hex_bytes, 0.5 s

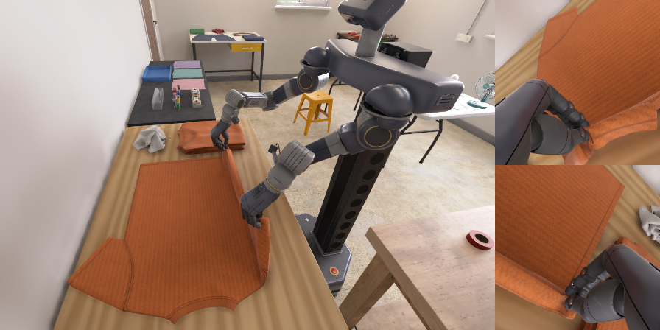R -90 632 924, 25 97 6, -94 25 -21, 0, tips 15 37 125, 22 51 126, 4 52 127, -12 47 122, -27 49 110. L 47 555 453, 14 99 4, 97 -14 22, 0, tips 15 -41 125, 22 -52 126, 6 -51 126, -12 -47 122, -28 -49 109. Base. Camera 1507, 2 62 78, 100 -4 0

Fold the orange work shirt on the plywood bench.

800800800800800800FFF8008008008008008008008008008008008008008008008047F87F4800800800FFF800800800800800800800800800800800800800800800800800800
